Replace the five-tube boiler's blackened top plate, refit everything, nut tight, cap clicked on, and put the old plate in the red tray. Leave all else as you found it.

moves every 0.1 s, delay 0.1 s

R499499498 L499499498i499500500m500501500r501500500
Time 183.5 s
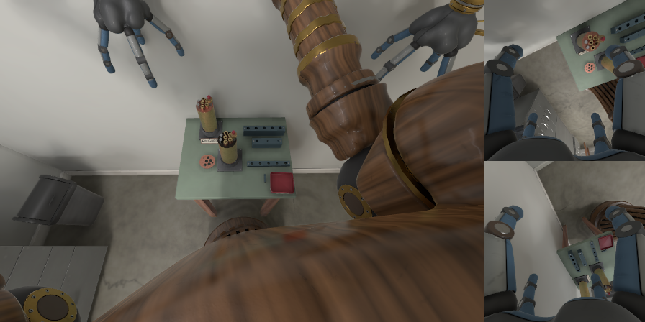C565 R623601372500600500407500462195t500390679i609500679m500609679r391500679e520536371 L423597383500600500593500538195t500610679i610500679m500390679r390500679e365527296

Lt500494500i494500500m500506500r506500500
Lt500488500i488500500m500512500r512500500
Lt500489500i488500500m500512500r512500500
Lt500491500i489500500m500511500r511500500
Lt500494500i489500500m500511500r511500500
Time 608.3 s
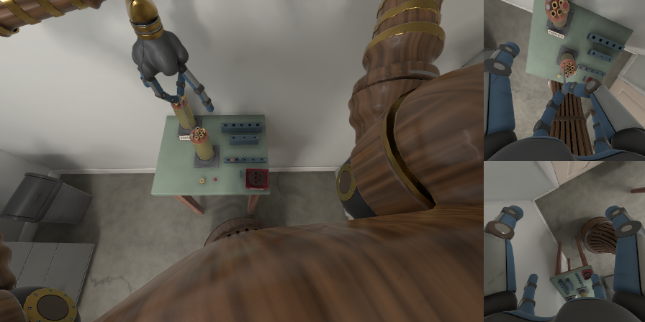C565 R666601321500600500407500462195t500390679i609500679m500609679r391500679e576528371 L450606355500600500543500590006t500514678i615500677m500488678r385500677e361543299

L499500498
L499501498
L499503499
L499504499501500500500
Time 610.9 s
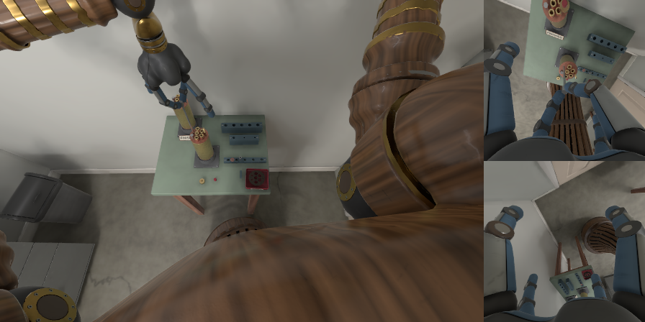C565 R666601321500600500407500462195t500390679i609500679m500609679r391500679e576528371 L449614355501600501543498590006t500514678i615500677m500488678r385500677e360548299

L499518500499500500500
L500525500
L500533499
L499539498e501526503
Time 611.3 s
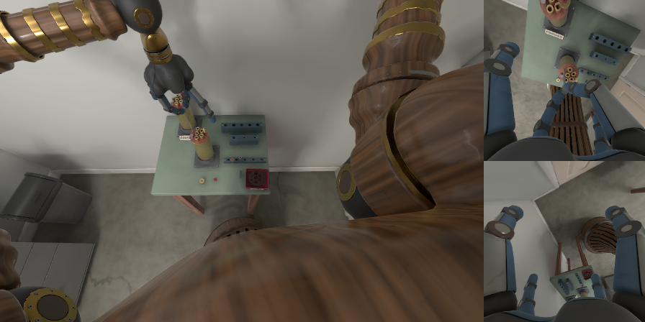C565 R666601321500600500407500462195t500390679i609500679m500609679r391500679e576528371 L449625356501600500543500590006t500514678i615500677m500488678r385500677e360553300

L499543498e500529502
L499544498
L499537498
L499529498
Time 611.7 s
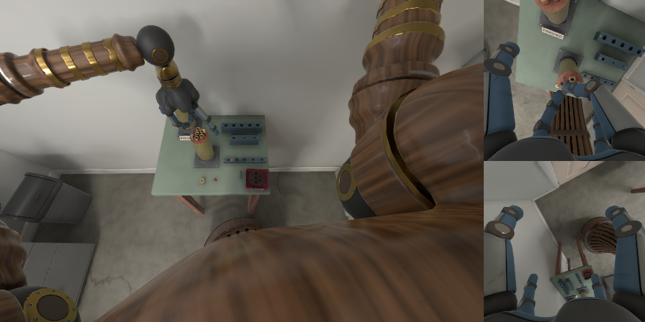C565 R666601321500600500407500462195t500390679i609500679m500609679r391500679e576528371 L449644355501600500543500590006t500514678i615500677m500488678r385500677e360565300

L500518498
L500512498
L499507499
L499505498
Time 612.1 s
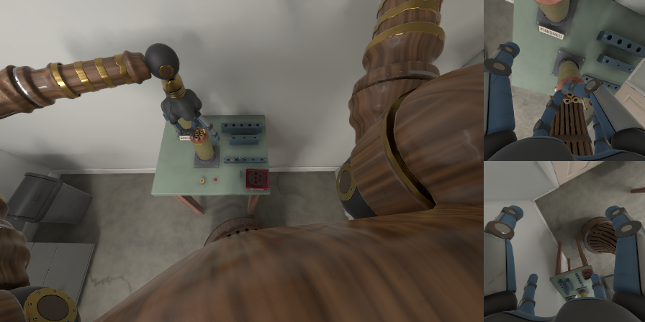C565 R666601321500600500407500462195t500390679i609500679m500609679r391500679e576528371 L449650356501600500543500590006t500514678i615500677m500488678r385500677e360568300

L499503498
hold
hold
L500497499
L500494498
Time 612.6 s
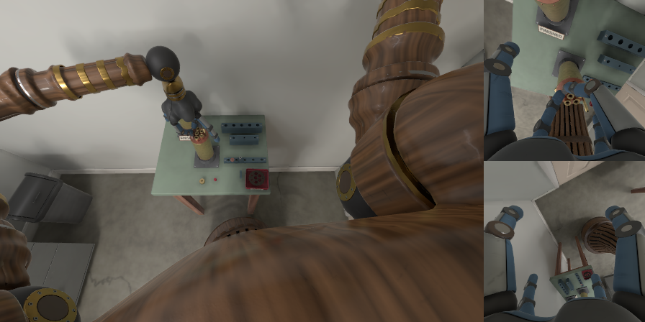C565 R666601321500600500407500462195t500390679i609500679m500609679r391500679e576528371 L449651356501600500543499590006t500514678i615500677m500488678r385500677e360568300

hold
L500497497501500500500
L500499497
hold
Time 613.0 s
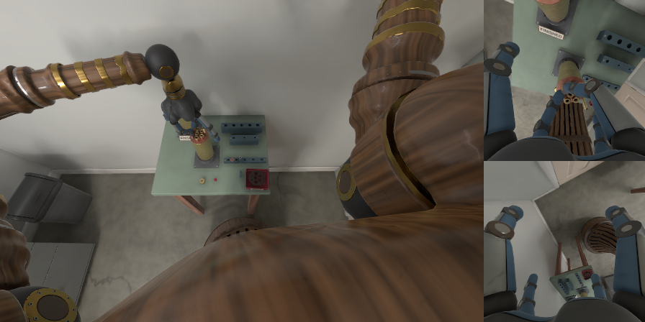C565 R666601321500600500407500462195t500390679i609500679m500609679r391500679e576528371 L450649355501600501543499590006t500514678i615500677m500488678r385500677e360568300

L499501498
L499502499
L499503499
hold
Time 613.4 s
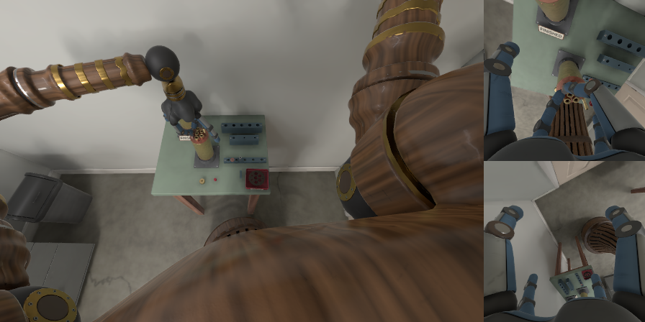C565 R666601321500600500407500462195t500390679i609500679m500609679r391500679e576528371 L449650355501600501543499590006t500514678i615500677m500488678r385500677e360568300

L500501498
hold
hold
hold
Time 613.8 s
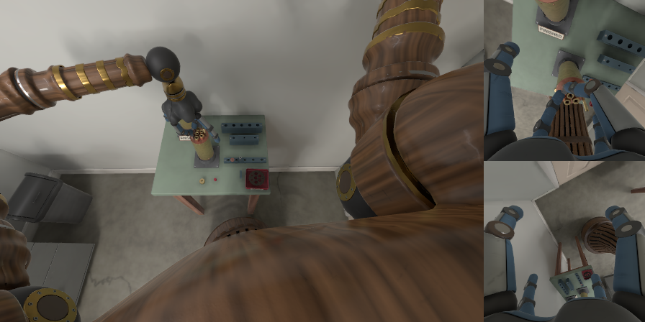C565 R666601321500600500407500462195t500390679i609500679m500609679r391500679e576528371 L450651355501600501543499590006t500514678i615500677m501488678r385500677e360568300

L499497498
L499495498
L499495499
hold
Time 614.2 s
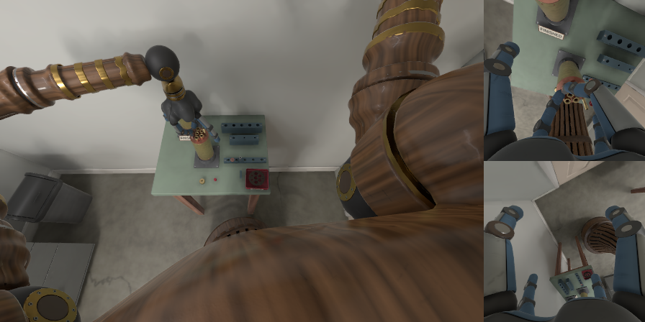C565 R666601321500600500407500462195t500390679i609500679m500609679r391500679e576528371 L449649355501600501543499590006t500514678i615500677m500488678r385500677e360568300

L499499499
L499501499
L499502499
L499502498
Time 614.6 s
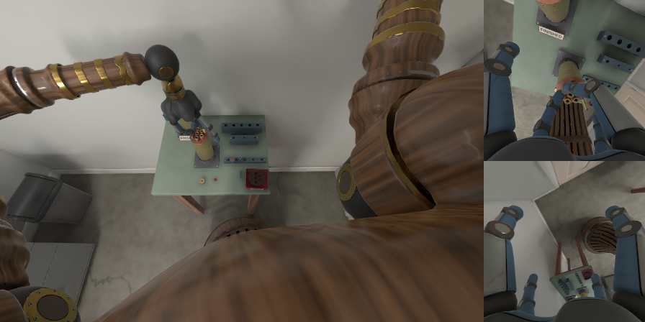C565 R666601321500600500407500462195t500390679i609500679m500609679r391500679e576528371 L449650355501600501543499590006t500514678i615500677m500488678r385500677e360568300

L499502498
L499502498
hold
hold
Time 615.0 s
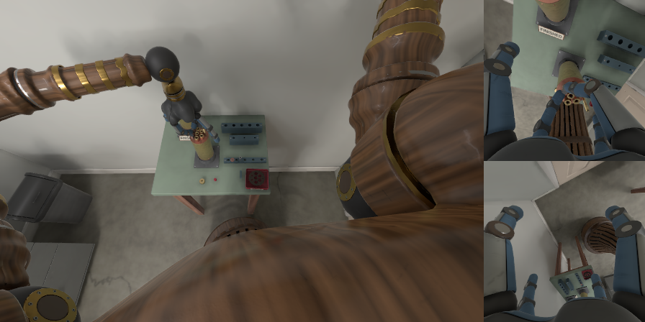C565 R666601321500600500407500462195t500390679i609500679m500609679r391500679e576528371 L449651355501600501543499590006t500514678i615500677m500488678r385500677e360568300

L500497499
L500495499
L500495498
L501497497
L501499498501500501500
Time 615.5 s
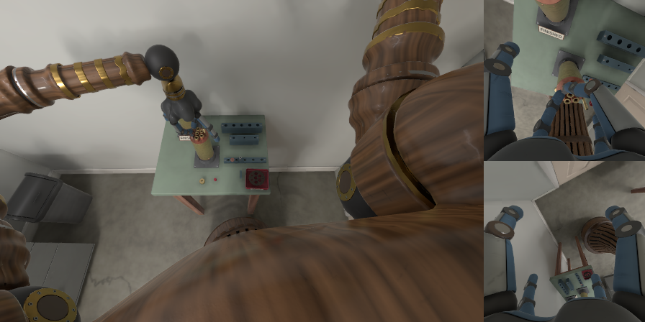C565 R666601321500600500407500462195t500390679i609500679m500609679r391500679e576528371 L449649355501600501543499590006t500514678i615500677m500488678r385500677e360567300

L500500498
L500502498500500500500
L500503499
L500502499
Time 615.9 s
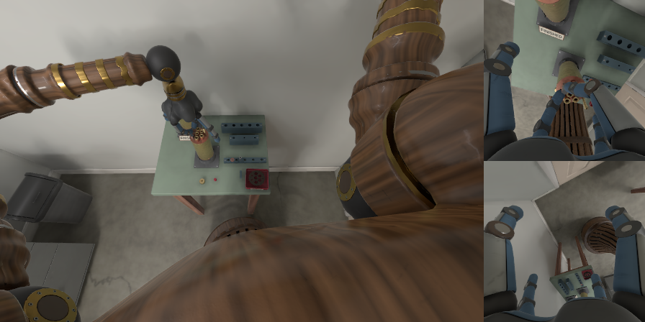C565 R666601321500600500407500462195t500390679i609500679m500609679r391500679e576528371 L450650355500600501543499590006t500514678i615500677m500488678r385500677e361568301

L499502498
L499501498
hold
hold
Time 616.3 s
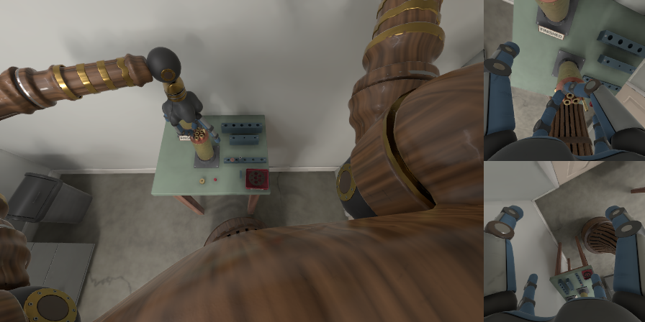C565 R666601321500600500407500462195t500390679i609500679m500609679r391500679e576528371 L450651355500600501543499590006t500514678i615500677m501489678r385500677e361568301

L500497498
L500495498
L499495499
L497497498500500499500
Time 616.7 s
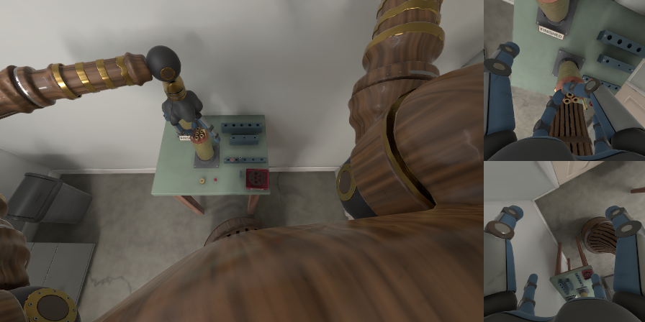C565 R666601321500600500407500462195t500390679i609500679m500609679r391500679e576528371 L450649355500600501543499590006t500514678i615500677m500488678r385500677e360567300

L497499498
L499501498
L500502499
L500502499
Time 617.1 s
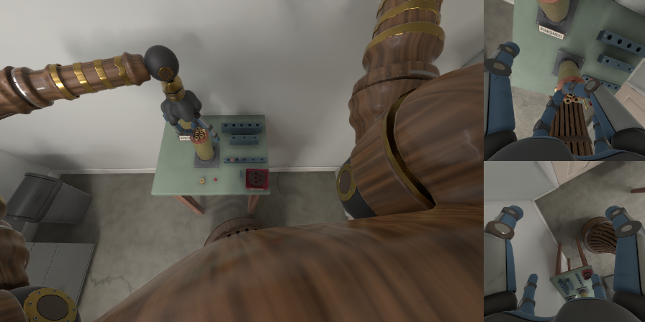C565 R666601321500600500407500462195t500390679i609500679m500609679r391500679e576528371 L449650355501600501543499590006t500514678i615500677m500488678r385500677e360568300

L499502499
L499502498
hold
hold
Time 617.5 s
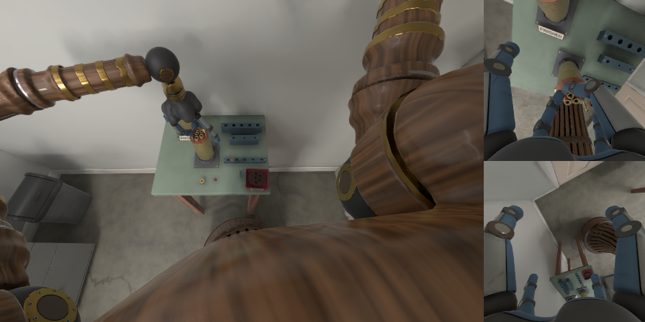C565 R666601321500600500407500462195t500390679i609500679m500609679r391500679e576528371 L449651355501600501543499590006t500514678i615500677m501488678r385500677e360568300

hold
L499497498
L499495498
L500495499
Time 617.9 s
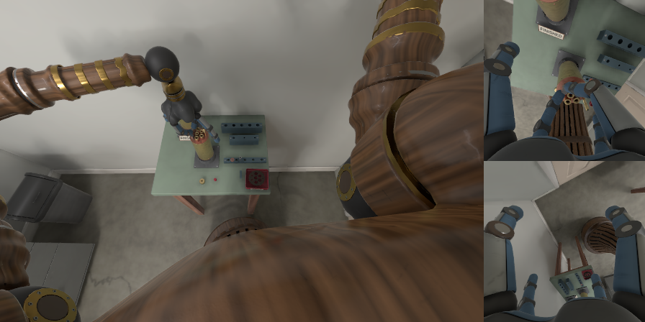C565 R666601321500600500407500462195t500390679i609500679m500609679r391500679e576528371 L449650355501600501543499590006t500514678i615500677m501488678r385500677e360568300

L501497500500500501500
L501499500
L501501499
L500502498
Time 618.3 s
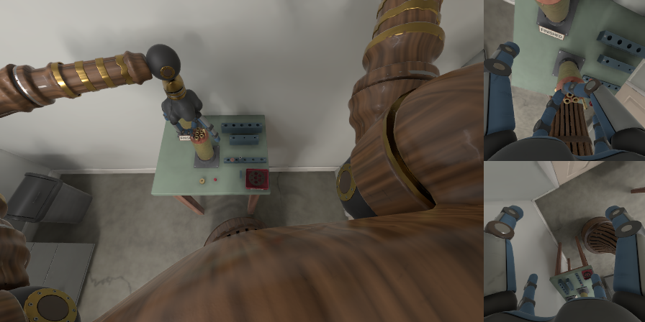C565 R666601321500600500407500462195t500390679i609500679m500609679r391500679e576528371 L450650355500600501543499590006t500514678i615500677m501488678r385500677e361567301

L499502498
L499502499
L500502499
hold
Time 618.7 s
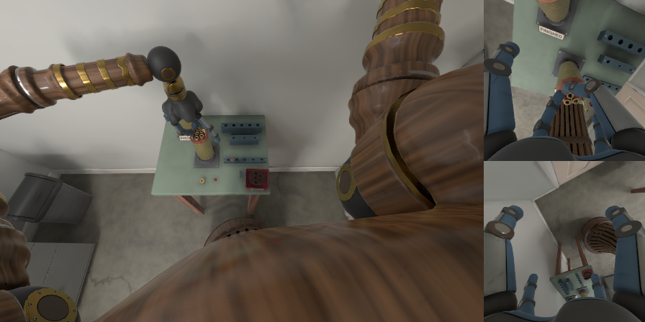C565 R666601321500600500407500462195t500390679i609500679m500609679r391500679e576528371 L450651355500600501543499590006t500514678i615500677m501488678r385500677e361568301

hold
L500497499
L499494498
hold
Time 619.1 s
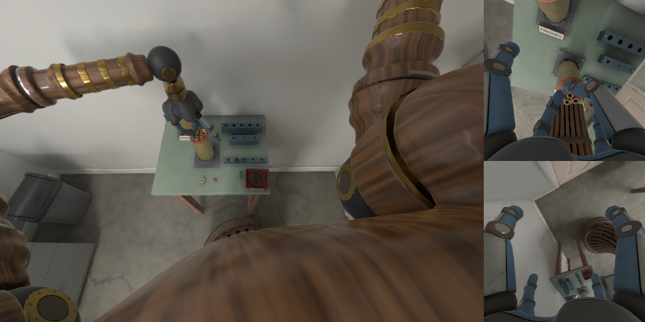C565 R666601321500600500407500462195t500390679i609500679m500609679r391500679e576528371 L450650355500600501543499590006t500514678i615500677m501488678r385500677e361567301

L499498497501500499500
hold
L499500498
L499501498
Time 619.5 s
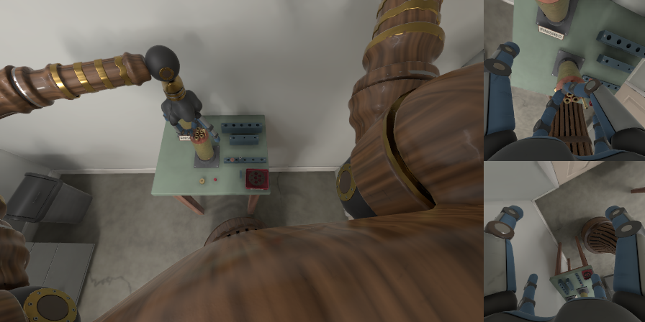C565 R666601321500600500407500462195t500390679i609500679m500609679r391500679e576528371 L450650355501600502543498590006t500514678i615500677m501488678r385500677e360567300

L499502498
L499502498
L499502499
hold
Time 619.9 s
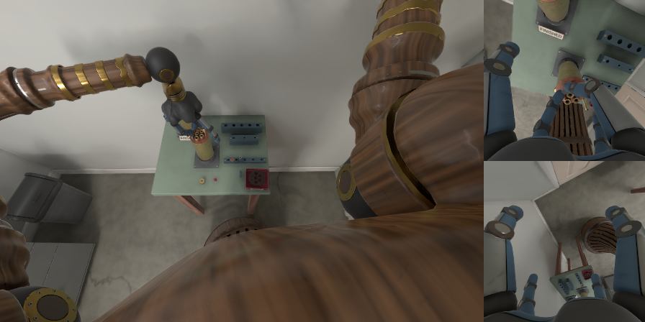C565 R666601321500600500407500462195t500390679i609500679m500609679r391500679e576528371 L450651355501600502543498590006t500514678i615500677m501488678r385500677e360568300

Lt500483489m499521486
hold
hold
L499497498
L499495498
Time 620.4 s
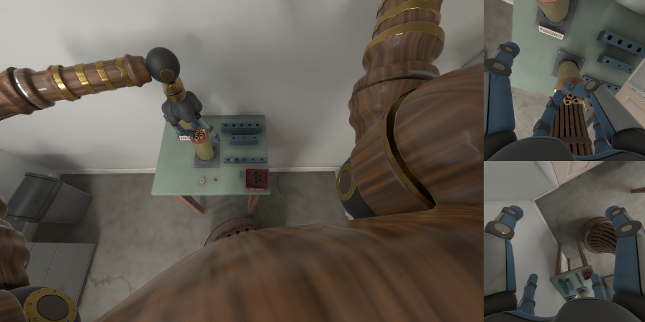C565 R666601321500600500407500462195t500390679i609500679m500609679r391500679e576528371 L449650355501600502543498590006t500513678i615500677m500488678r385500677e360568300

L500495499500500500500
L500497500499500500500
L499499500
L499501500
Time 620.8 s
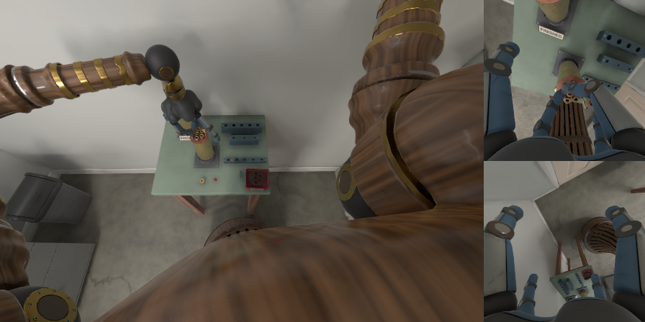C565 R666601321500600500407500462195t500390679i609500679m500609679r391500679e576528371 L449649355500600501543499590006t500513678i615500677m500488678r385500677e360567300

L500502499
L500502498
L500502498
L499502499
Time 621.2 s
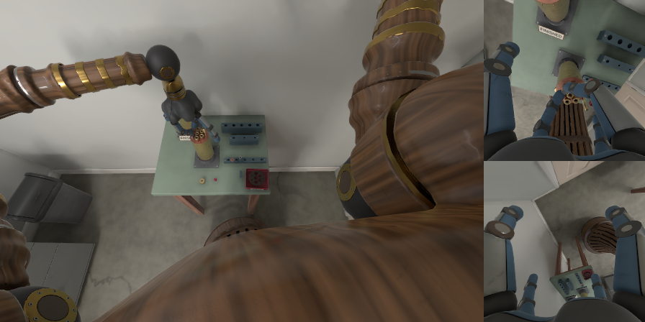C565 R666601321500600500407500462195t500390679i609500679m500609679r391500679e576528371 L450650355500600501543499590006t500513678i615500677m500488678r385500677e361568300

L499501499
hold
hold
Lt500491495m499511494
Lt500499500m500501500
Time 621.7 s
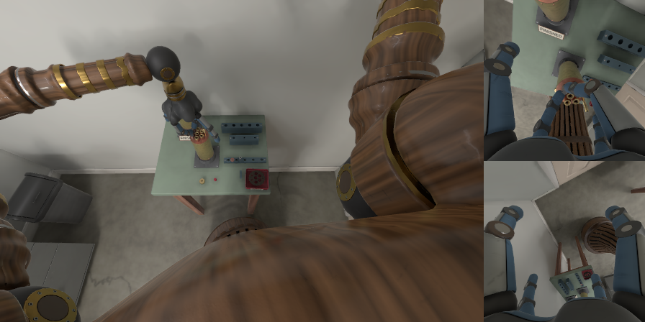C565 R666601321500600500407500462195t500390679i609500679m500609679r391500679e576528371 L449651355501600500543499590006t500513678i615500677m500488678r385500677e360568301

Lt500501500m500499500
Lt500501499m500498500
Lt500502499m500497500
Lt500502499i502500499m500496500r498500499
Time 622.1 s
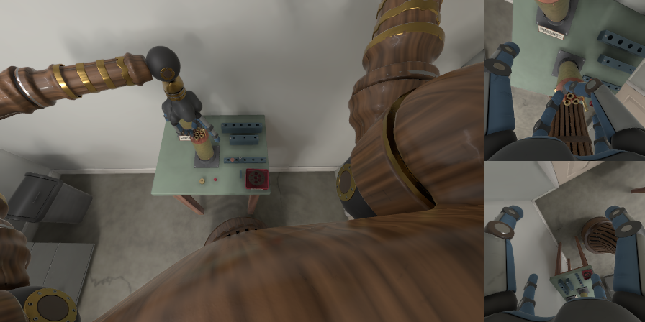C565 R666601321500600500407500462195t500390679i609500679m500609679r391500679e576528371 L449651355501600501543499590010t500517678i615500677m500487678r385500677e360568300

Lt500502499m500495500
Lm500494501
Lm500494502
Lt500499500
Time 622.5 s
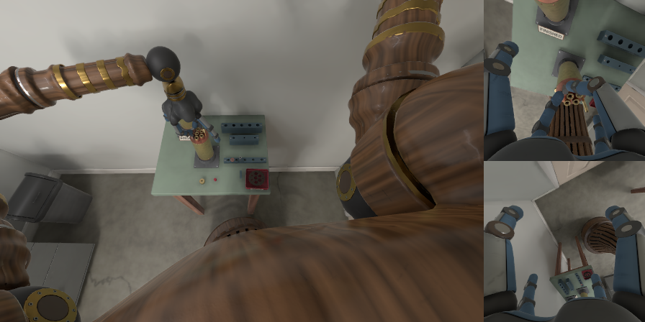C565 R666601321500600500407500462195t500390679i609500679m500609679r391500679e576528371 L449651355501600501543499590014t500518677i617500676m501485677r383500676e360568300

Lm499494503
hold
Lm499494503
hold
L500498499m499493503
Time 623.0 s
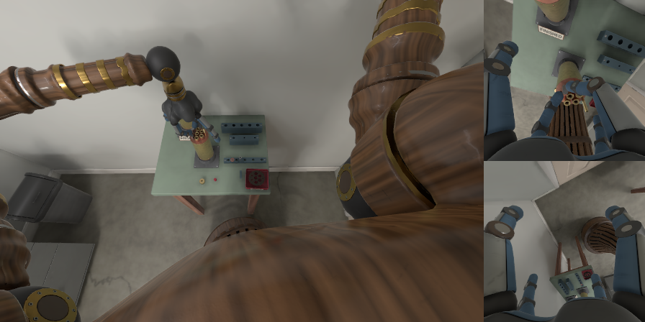C565 R666601321500600500407500462195t500390679i609500679m500609679r391500679e576528371 L449651355501600501543499590014t500517677i617500676m500484677r383500676e360568300

L500497499499500501500m499493504
Le503503503
L500500499500500500500
hold
